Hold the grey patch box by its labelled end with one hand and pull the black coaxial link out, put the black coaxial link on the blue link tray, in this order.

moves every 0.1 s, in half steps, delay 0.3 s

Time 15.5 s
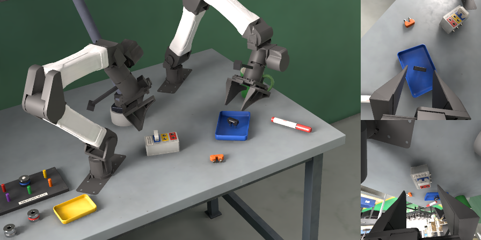C531 R454726633549587506483503599075 L525731658460581457424497565061

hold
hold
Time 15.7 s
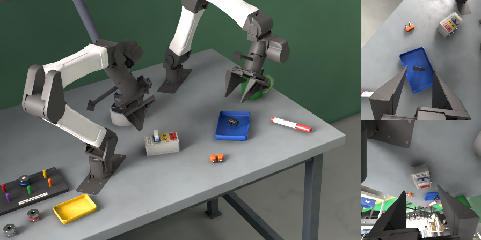C531 R454726633549587506483503599075 L525725658460581457424497565061

hold
hold
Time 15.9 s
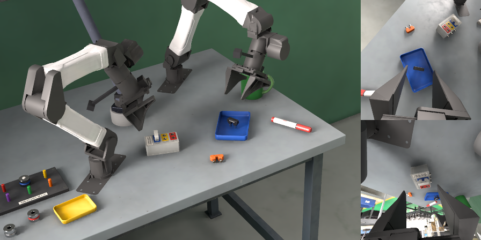C531 R454726633549587506483503599075 L525724658460581457424497565061

hold
hold
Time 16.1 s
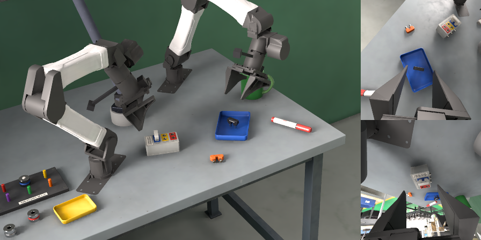C531 R454726633549587506483503599075 L525724658460581457424497565061

hold
hold
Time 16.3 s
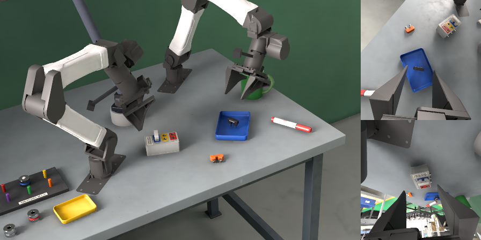C531 R454726633549587506483503599075 L525724658460581457424497565061

hold
hold
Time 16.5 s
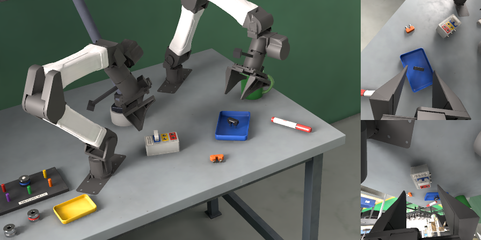C531 R454726633549587506483503599075 L525724658460581457424497565061

hold
hold
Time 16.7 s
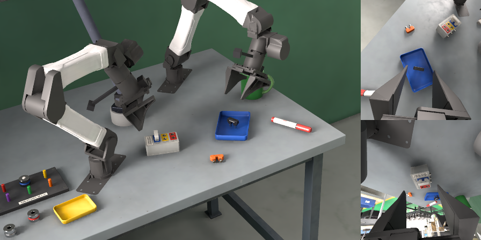C531 R454726633549587506483503599075 L525724658460581457424497565061

done
